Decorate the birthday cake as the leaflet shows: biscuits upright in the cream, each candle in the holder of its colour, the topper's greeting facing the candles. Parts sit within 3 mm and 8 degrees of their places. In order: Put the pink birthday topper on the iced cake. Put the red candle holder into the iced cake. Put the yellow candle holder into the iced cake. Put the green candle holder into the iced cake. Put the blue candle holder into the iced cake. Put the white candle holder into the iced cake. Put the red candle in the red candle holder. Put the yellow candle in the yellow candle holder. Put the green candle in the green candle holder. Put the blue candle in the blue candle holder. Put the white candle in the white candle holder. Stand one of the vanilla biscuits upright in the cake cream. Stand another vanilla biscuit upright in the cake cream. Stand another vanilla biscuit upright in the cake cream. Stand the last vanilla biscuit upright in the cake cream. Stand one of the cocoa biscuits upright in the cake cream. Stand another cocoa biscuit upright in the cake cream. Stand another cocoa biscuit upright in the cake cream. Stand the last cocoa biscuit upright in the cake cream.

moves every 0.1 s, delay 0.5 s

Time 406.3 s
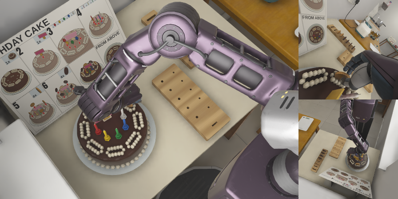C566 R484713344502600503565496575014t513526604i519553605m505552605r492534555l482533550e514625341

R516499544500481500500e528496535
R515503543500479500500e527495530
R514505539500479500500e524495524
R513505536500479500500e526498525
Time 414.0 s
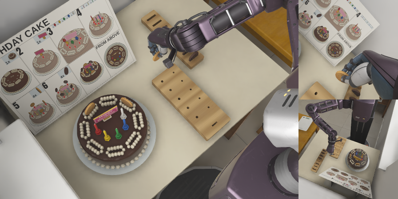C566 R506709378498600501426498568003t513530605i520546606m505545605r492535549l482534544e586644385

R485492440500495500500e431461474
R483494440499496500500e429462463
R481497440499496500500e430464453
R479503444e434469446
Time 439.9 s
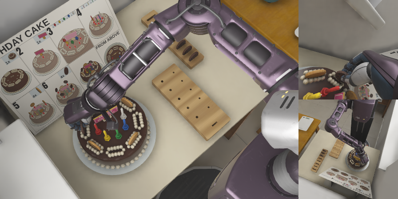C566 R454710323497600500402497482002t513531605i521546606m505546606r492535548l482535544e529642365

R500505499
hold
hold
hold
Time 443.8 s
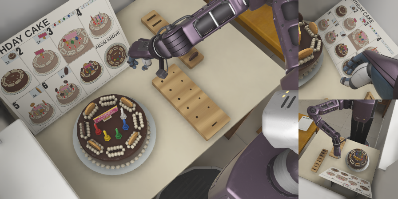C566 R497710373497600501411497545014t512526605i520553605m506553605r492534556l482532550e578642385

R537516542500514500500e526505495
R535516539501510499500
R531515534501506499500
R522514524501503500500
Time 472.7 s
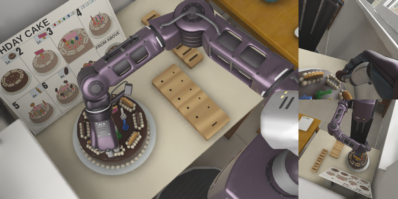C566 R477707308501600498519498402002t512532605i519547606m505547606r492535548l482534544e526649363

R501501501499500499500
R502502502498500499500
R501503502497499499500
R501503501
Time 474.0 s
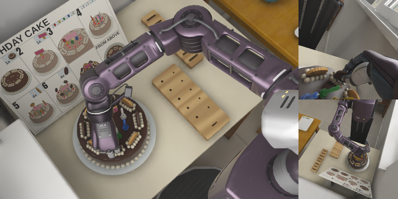C566 R477712308501600495520495402002t512532605i520547606m505547606r492535548l482534544e526655362

R500500499t501507498i499497499m500497499
Rt500502500i500499500m500499500
Rt500499500i500501500m500501500
Rt500497500i500503500m500503500
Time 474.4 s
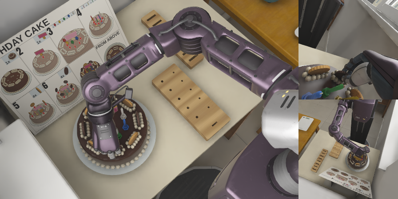C566 R477714308501600495520495402002t511531605i520546605m505547605r492535548l482534544e526655362

Rt500495500i500505500m500505500
Ri500505500m500505500r500499502l500500501
Rt501498500m500503500r500498503
Rr500499505l500499504
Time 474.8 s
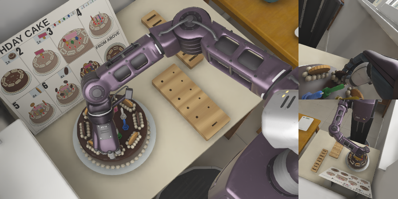C566 R477714308501600495519495402004t511531605i520547606m505547606r492535548l482534544e526656362

hold
Rr500500503l500500503
hold
Rr500500502l501500501
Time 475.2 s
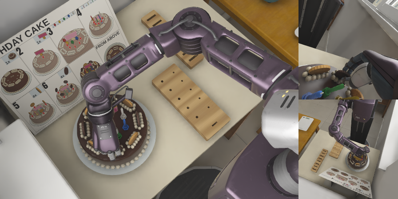C566 R477715309501600495520495402014t512526605i520552605m505553606r492534550l482534545e526656362

Rr500500501l501499502
Rl500500501
R500497499l500500501
R500491499
R500481499
R500471499
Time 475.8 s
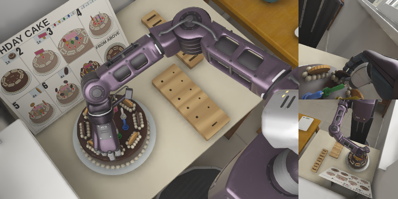C566 R477715308501600495520495402014t512526605i520553605m505553606r492534555l482533549e526656362

R500468499e502480504
R501472499e500482502
R501482499e500488501
hold
hold
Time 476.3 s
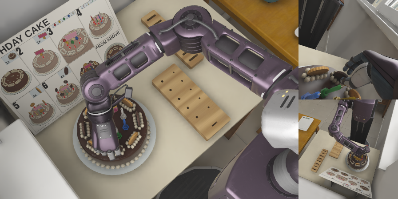C566 R477710309501600495519495402014t512526605i520553605m505553606r492534555l482533550e526652363

hold
hold
R505494496t500489500i499511500m500510500
R510486494t500477500i499522500m500522500
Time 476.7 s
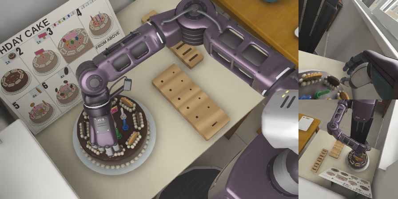C566 R477701309501600495520495402014t512526605i520553605m505553606r492534555l482533550e527648363

R518475490t500468499i500531500m500531500
R525468487t500473498i500523499m500527499
R529463484e514473510
R529463485i500505498e514471508
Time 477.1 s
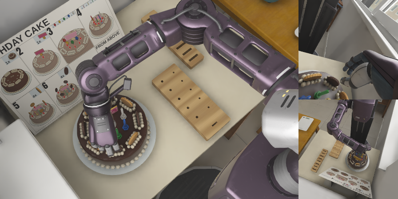C566 R477701309501600495520495402015t512526605i520553605m505553606r492534555l482533550e527647363

R524470487
R517478490
R509488494
hold
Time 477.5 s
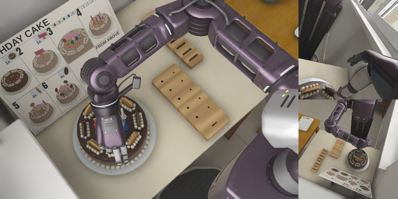C566 R486690304501600495519495402080t512491604i520584606m505588606r492534555l482533550e531640367

hold
hold
hold
hold
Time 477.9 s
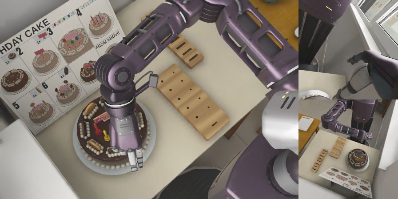C566 R493681301501600495519495402080t512490603i520585605m505590605r492534555l482533550e534633369

hold
hold
hold
hold
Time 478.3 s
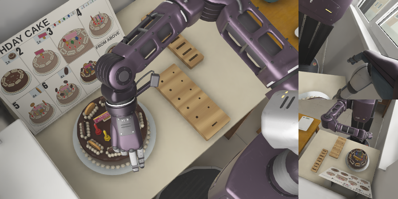C566 R493681301501600495519495402080t512490603i520585605m505590605r492534555l482533550e534633369

hold
hold
hold
hold
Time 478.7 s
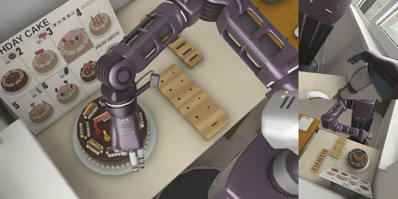C566 R493681301501600495519495402080t512490603i520585605m505590605r492534555l482533550e534633369

done
